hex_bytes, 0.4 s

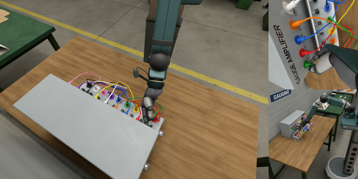R 47 463 153, -1 11 -99, -19 97 11, 5, tips 14 33 124, 16 62 126, 7 45 63. Camera 1447, -1 83 55, 100 1 0

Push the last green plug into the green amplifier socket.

8077685E37FB819805D3F80A79A8017FF8577F6802800855
